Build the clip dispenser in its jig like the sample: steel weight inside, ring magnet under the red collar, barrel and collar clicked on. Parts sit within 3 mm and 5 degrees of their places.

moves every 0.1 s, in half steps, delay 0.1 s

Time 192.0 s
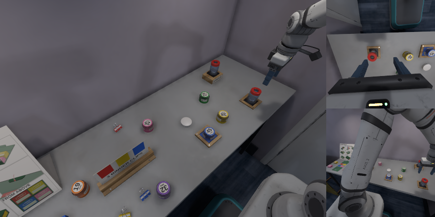C549 R611616387500600500426500433074e596508310

hold
hold
hold
hold
hold
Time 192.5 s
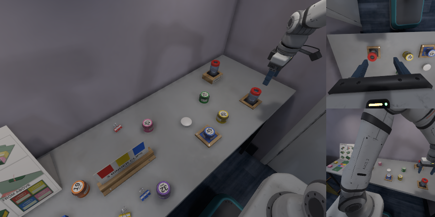C549 R611616387500600500426500433074e596508310

done
